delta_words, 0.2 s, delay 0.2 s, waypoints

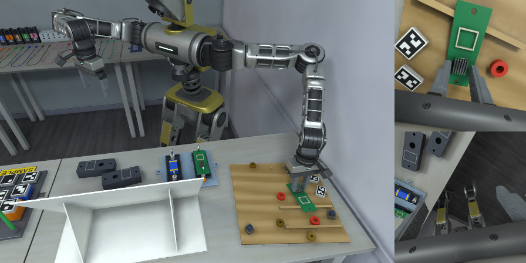R -378 463 823, 0 100 0, -80 0 60, 110. L 342 736 581, 1 99 -10, -98 -1 -18, 29. Base. Camera 772, -2 63 77, 100 2 0

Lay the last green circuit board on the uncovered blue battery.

R right 0 L down 8 tipaway 0 close 20 B500500500
